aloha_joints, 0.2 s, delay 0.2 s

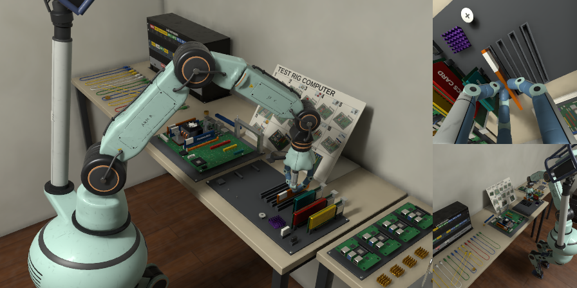R joints 28 27 88 7 56 -61, 465 -248 59, 0 0 -100, 87 50 0, 2, tips 0 -8 144, 11 6 146, -6 1 145. Torso joints 156. Base. Camera -385 -991 891, 50 69 -52, 81 -59 0
[0.487, 0.464, 1.532, 0.117, 0.973, -1.065, 0.01, 0.000, -0.008, 0.144, 0.011, 0.006, 0.146, -0.006, 0.001, 0.145, 0.156, 0.000, 0.000, 0.000]

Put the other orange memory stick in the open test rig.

[0.375, 0.335, 1.657, 0.104, 0.966, -0.947, 0.05, 0.000, 0.004, 0.137, -0.011, -0.006, 0.131, 0.015, -0.008, 0.129, 0.156, 0.000, 0.000, 0.000]
